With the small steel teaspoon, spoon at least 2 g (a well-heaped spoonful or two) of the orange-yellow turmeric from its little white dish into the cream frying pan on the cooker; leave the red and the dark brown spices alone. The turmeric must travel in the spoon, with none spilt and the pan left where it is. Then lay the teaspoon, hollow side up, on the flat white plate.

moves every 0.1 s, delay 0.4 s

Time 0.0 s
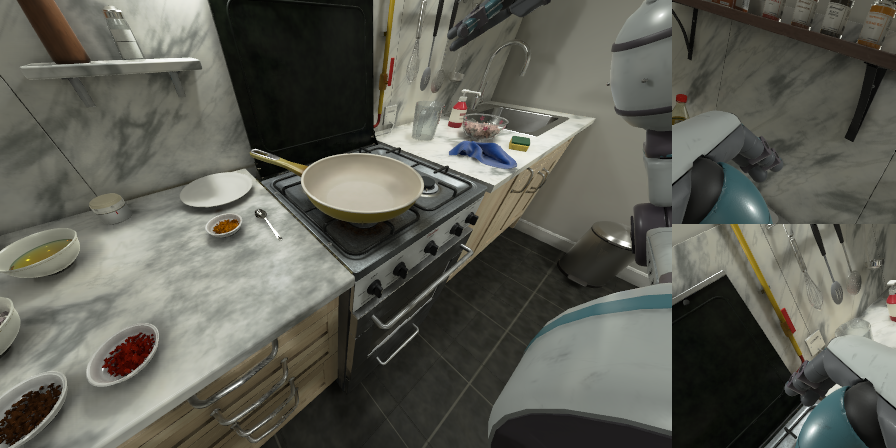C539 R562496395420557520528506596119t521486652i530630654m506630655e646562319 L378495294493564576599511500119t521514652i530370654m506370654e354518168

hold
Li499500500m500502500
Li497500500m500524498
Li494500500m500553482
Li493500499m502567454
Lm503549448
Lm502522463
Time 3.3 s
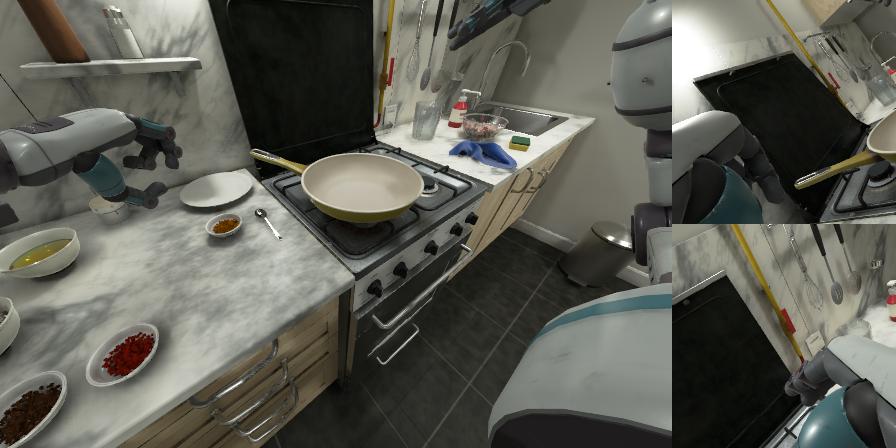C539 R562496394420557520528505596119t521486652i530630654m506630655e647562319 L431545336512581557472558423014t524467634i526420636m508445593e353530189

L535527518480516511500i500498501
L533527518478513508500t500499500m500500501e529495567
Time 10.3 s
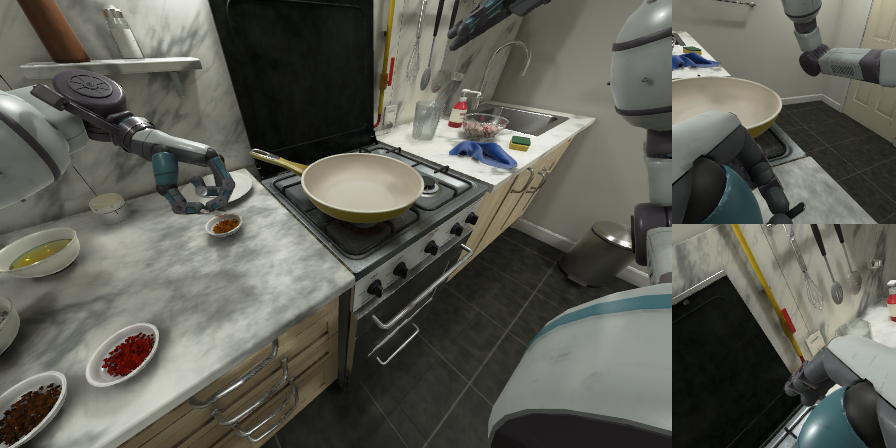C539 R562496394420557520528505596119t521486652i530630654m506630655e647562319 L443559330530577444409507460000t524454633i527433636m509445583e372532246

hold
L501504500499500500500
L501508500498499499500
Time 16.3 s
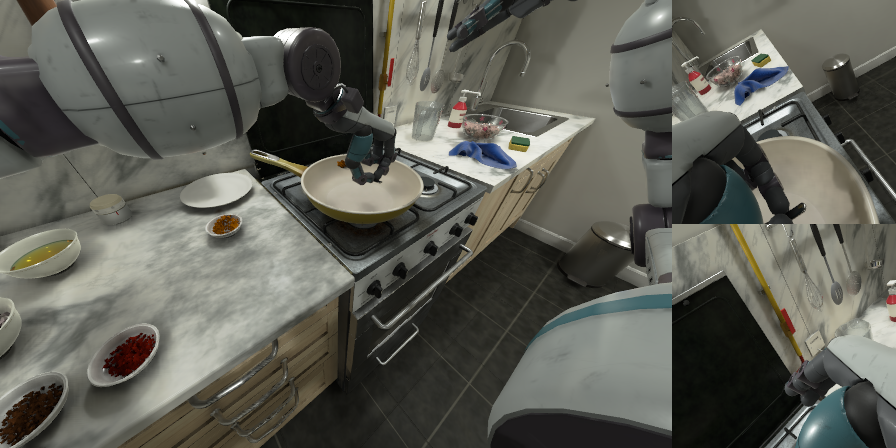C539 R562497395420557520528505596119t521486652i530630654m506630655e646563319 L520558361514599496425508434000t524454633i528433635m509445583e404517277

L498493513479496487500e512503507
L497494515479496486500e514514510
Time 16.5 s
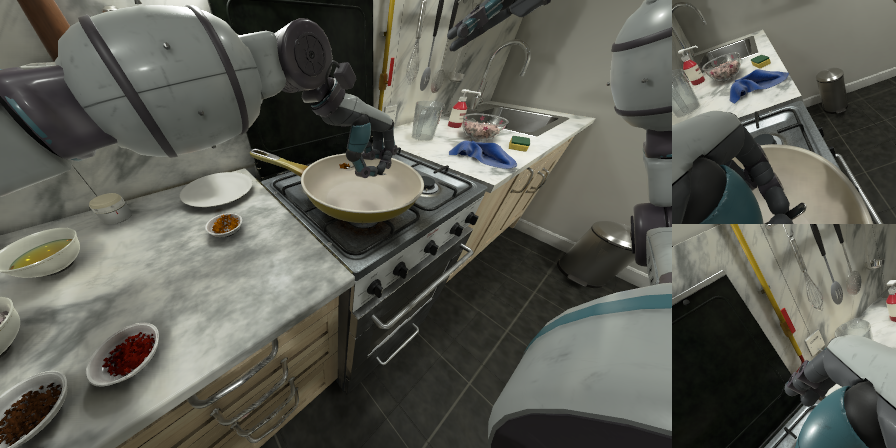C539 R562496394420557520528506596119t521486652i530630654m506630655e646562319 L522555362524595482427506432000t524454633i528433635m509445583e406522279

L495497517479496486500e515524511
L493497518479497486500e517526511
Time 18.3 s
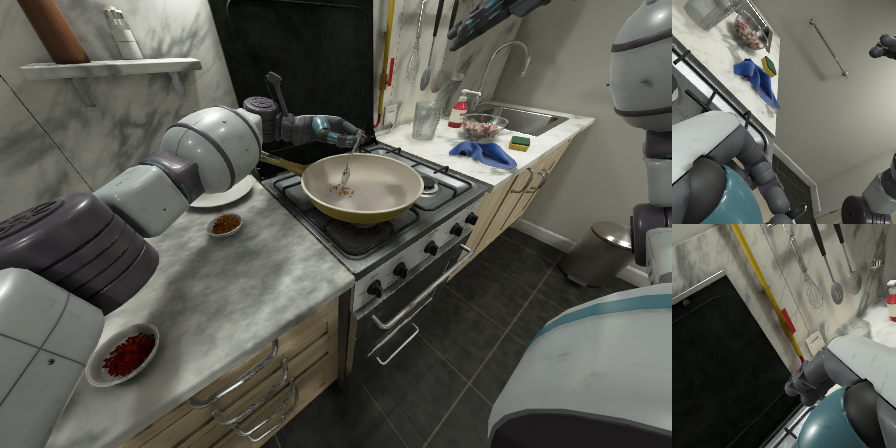C539 R562496395420557520528505596119t521486652i530630654m506630655e646562319 L512546381571513430433479429000t524454633i528433635m509445583e428547291

L478477480511492513500
L471481478511490512500
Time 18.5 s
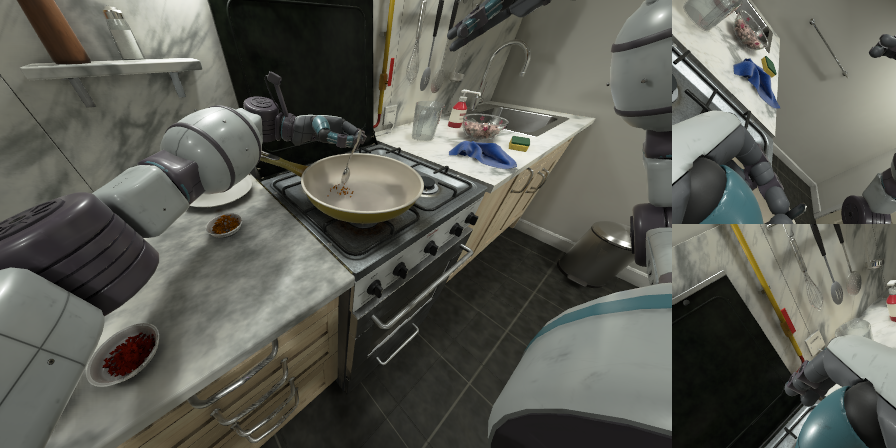C539 R562496395420557520528505596119t521486652i530630654m506630655e646562319 L512546381571513430433479428000t524454633i528433635m509445583e428547291

L467489478511488511500e445483465
L462497480510486511500e444486457
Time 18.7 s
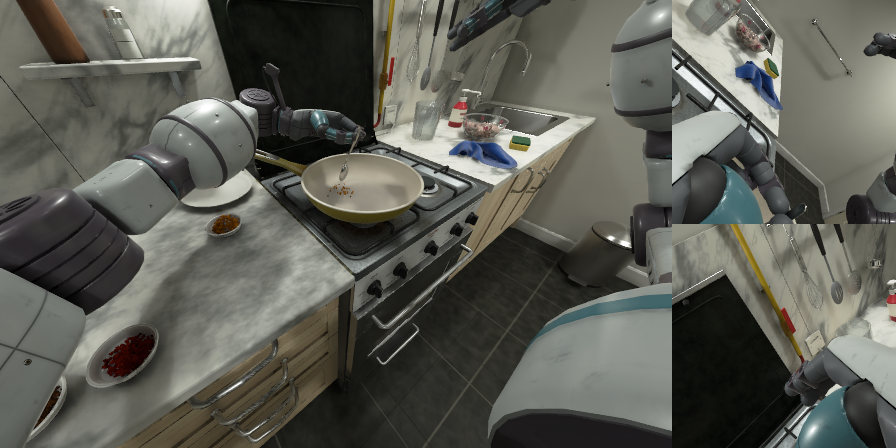C539 R562496395420557520528506596119t521486652i530630654m506630655e646562319 L511543379571519432436479426000t524454633i528433635m509445583e423544289

L458502480509485510500e446484453
L456504479509485508500e450481450
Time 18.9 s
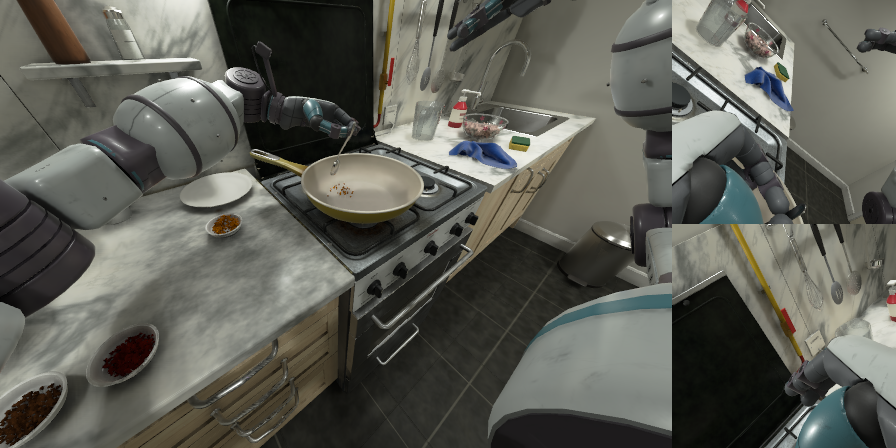C539 R562496395420557520528506596119t521486652i530630654m506630655e646562319 L507539376572531438442479422000t524454633i528433635m509445583e412538284

L457506479509484508500e454481447
L459508482508484509500e462480450
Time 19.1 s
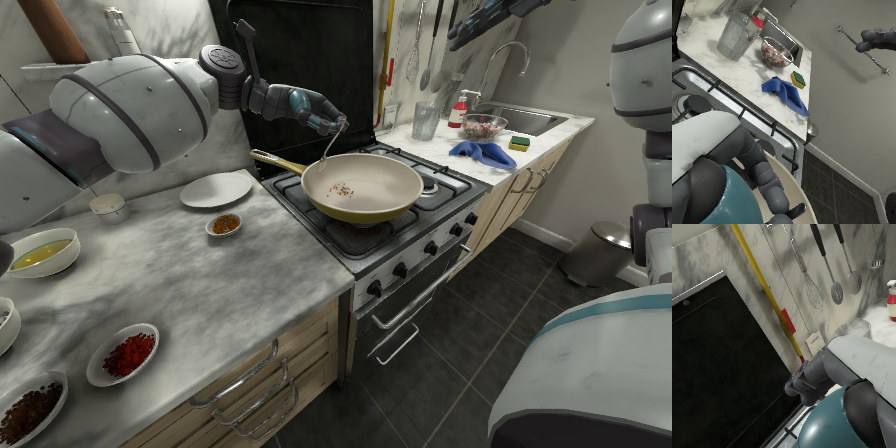C539 R562496395420557520528505596119t521486652i530630654m506630655e646562319 L500537372574542447451481415000t524454633i528433635m509445583e400534277

L462512484508484509500e469478453
L466514488507483508500e475473455
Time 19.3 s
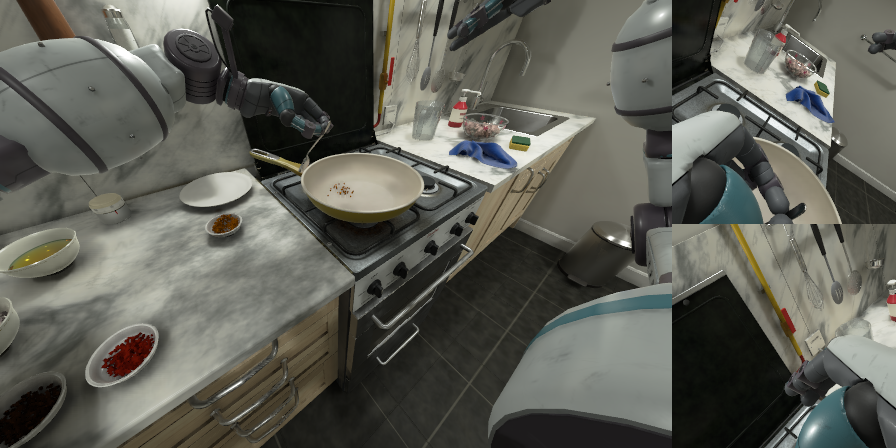C539 R562496394420557520528506596119t521486652i530630654m506630655e646562319 L492537368576551459462483409000t524454633i528433635m509445583e389530266

L469518490506483507500e481470458
L474520492506482507500e489465465
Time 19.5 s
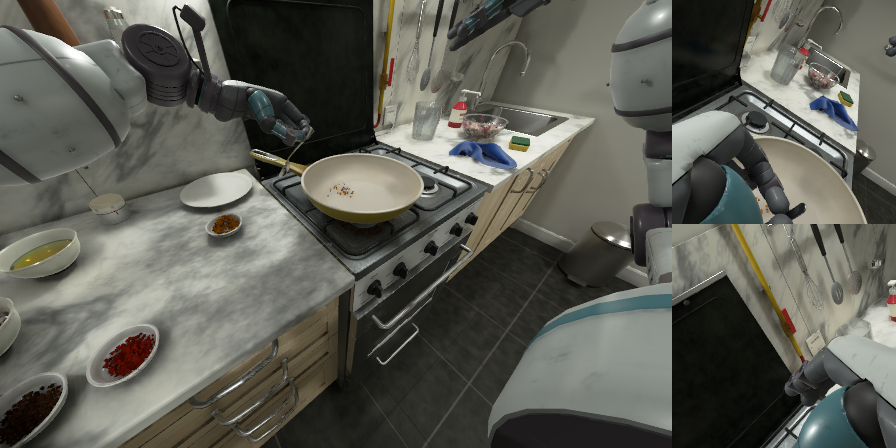C539 R562496395420557520528505596119t521486652i530630654m506630655e646562319 L482539364577557472474488404000t524454633i528433635m509445583e379526255

L478523494506482507500e496459471
L483523497505484506500e504458482
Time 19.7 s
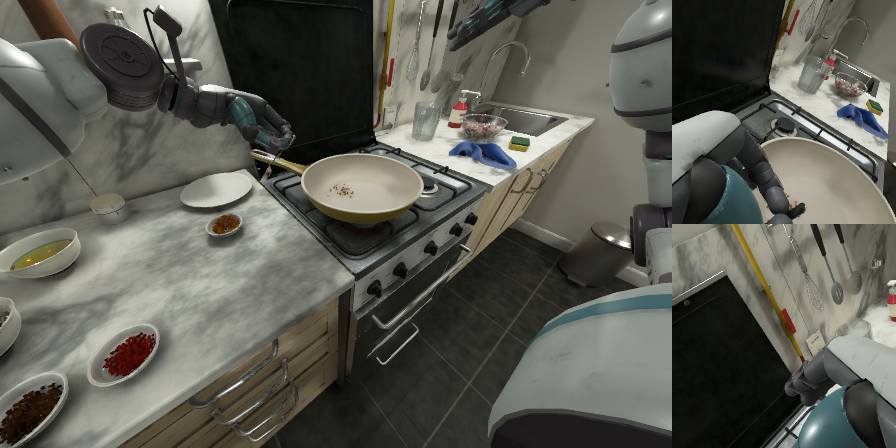C539 R562496395420557520528505596119t521486652i530630654m506630655e646562319 L474541361576564485487492401000t524454633i528433635m509445583e372522245

L487521500503486505500e506465489
L491520500502488505500e505482497
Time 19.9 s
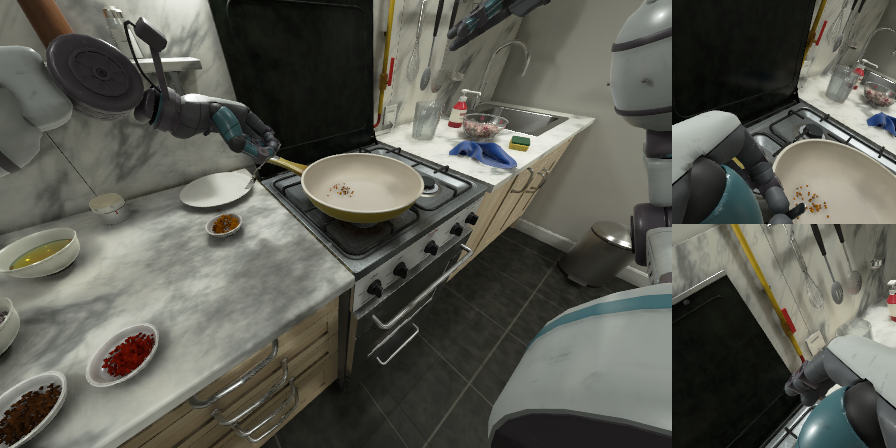C539 R562496394420557520528506596119t521486652i530630654m506630655e647562319 L467545359574568498500497400000t524454633i528433635m509445583e368516235

L494515501502491504500e501497500
L496509502501494502500e500503502
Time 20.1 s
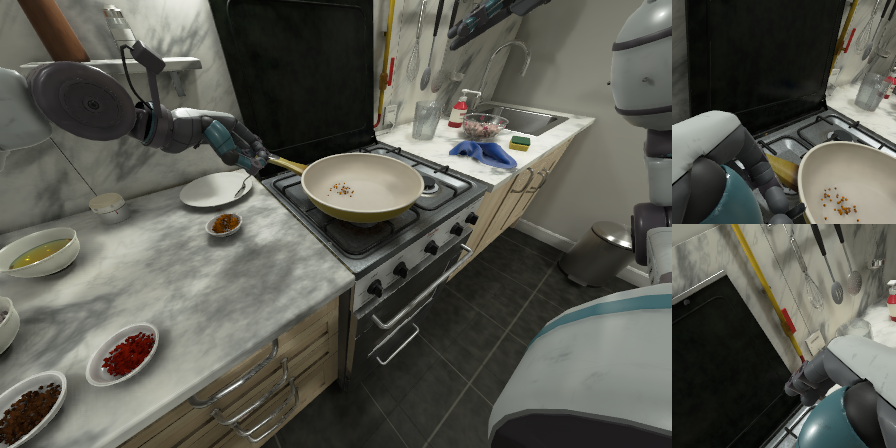C539 R562496394420557520528505596119t521486652i530630654m506630655e647562320 L462550358570571511514501401000t524454633i528433635m509445583e367508229

L498504501500497501500e499504501
Le501501502
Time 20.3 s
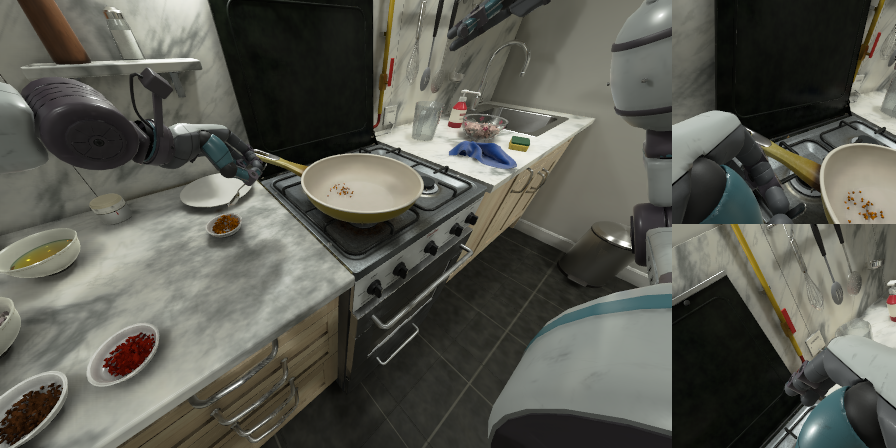C539 R562496395420557520528505596119t521486652i530630654m506630655e646562320 L459555358566572520524505403000t524454633i528433635m509445583e368500227

hold
hold
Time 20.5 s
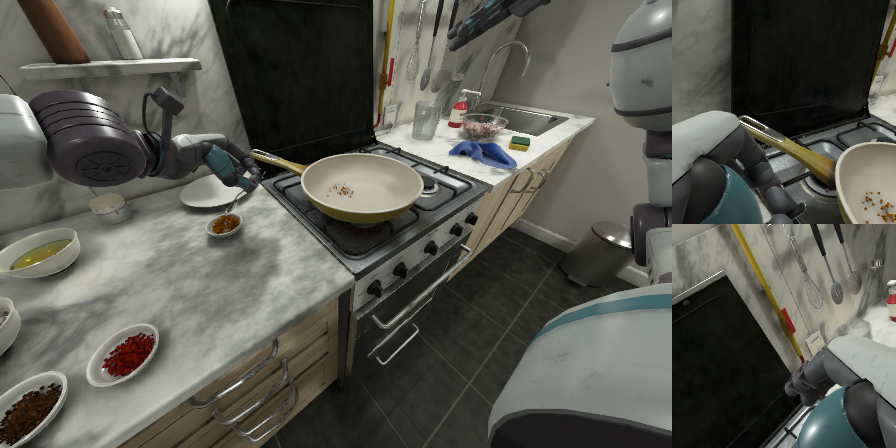C539 R562496395420557520528506596119t521486652i530630654m506630655e646562319 L457558358563574525530507405000t524454633i528433635m509445583e368500226

L500504500500500499500
L500508500499500498500
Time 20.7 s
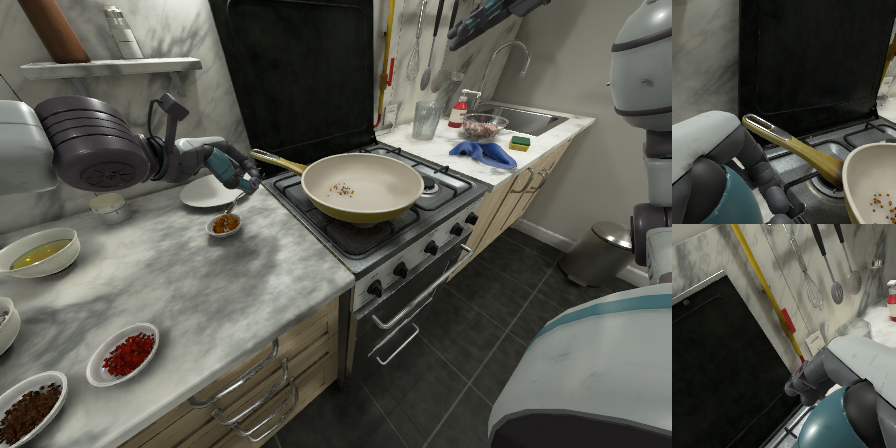C539 R562496394420557520528506596119t521486652i530630654m506630655e647562319 L457559359562574527532507406000t524454633i528433635m509445583e368500226

L499512500499500497500e499506502
L499514500498501497500e499506502
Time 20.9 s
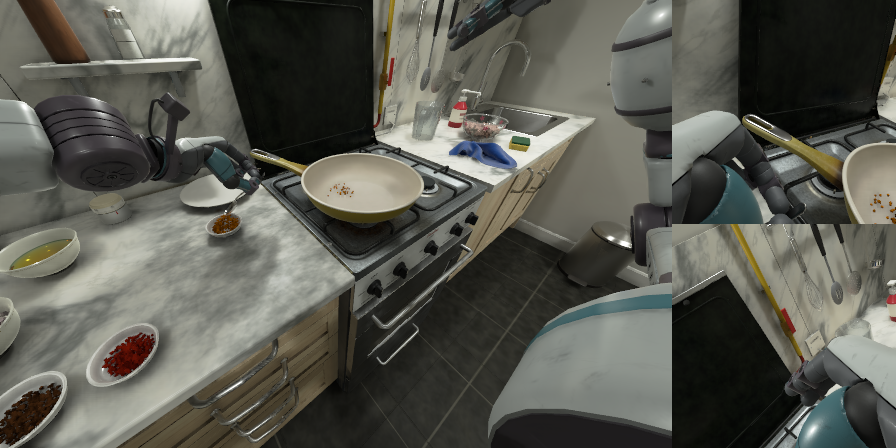C539 R562496394420557520528505596119t521486652i530630654m506630655e646562319 L457559359561574527532507406000t524454633i528433635m509445583e368500226

L500515500e499507503
L500514500499500500500
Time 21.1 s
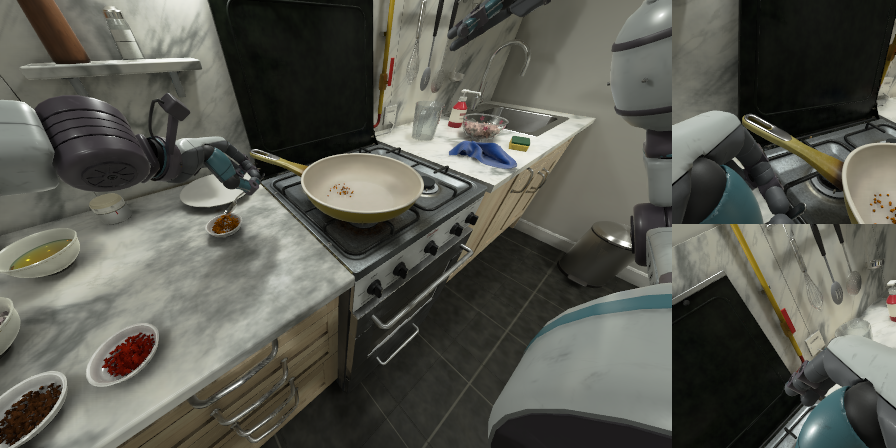C539 R562496394420557520528505596119t521486652i530630654m506630655e646562319 L457560359562574527533507406000t524454633i528433635m509445583e367501226

L500513500499500502500
L500512499498500505500
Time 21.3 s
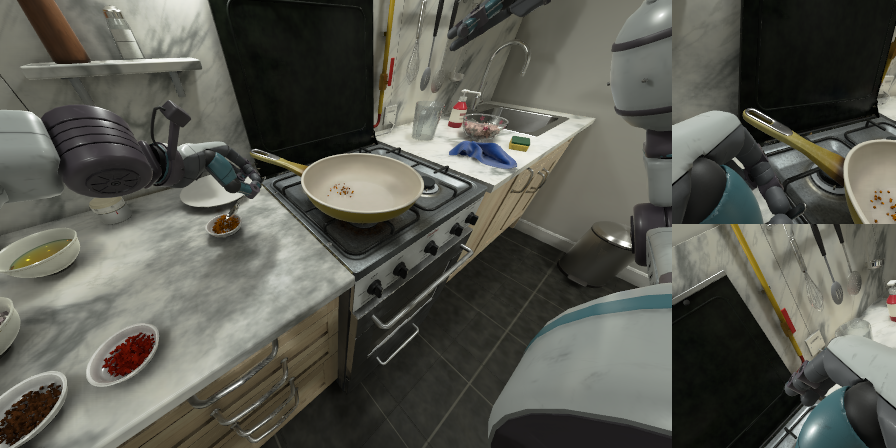C539 R562496394420557520528505596119t521486652i530630654m506630655e647562319 L457562359563573526533505406000t524454633i528433635m509445583e367502227

L499511500498500508500
L499510500498500510500
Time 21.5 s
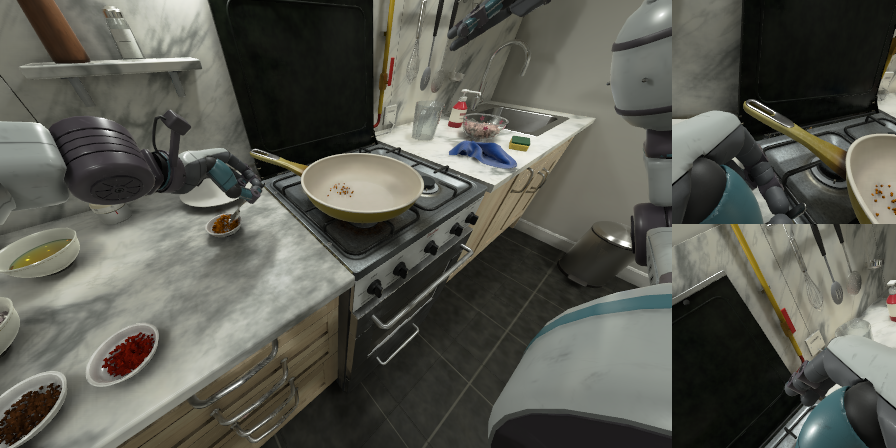C539 R562496394420557520528506596119t521486652i530630654m506630655e646562319 L457565359565572525532504405000t524454633i528433635m509445583e367504227

L499510499497500511500e510484509
L499509499497500512500e512481510
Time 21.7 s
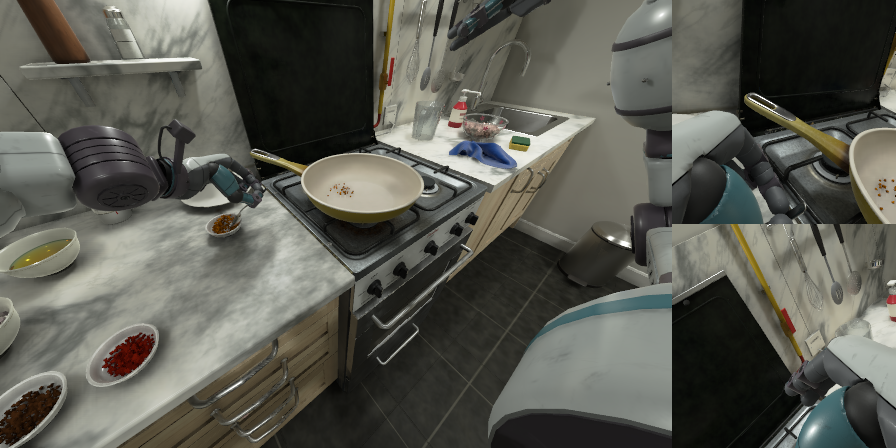C539 R562496394420557520528505596119t521486652i530630654m506630655e646562319 L457568359564573524532503405000t524454633i528433635m509445583e367505228

L498508500497500512500
L498509500497500513500
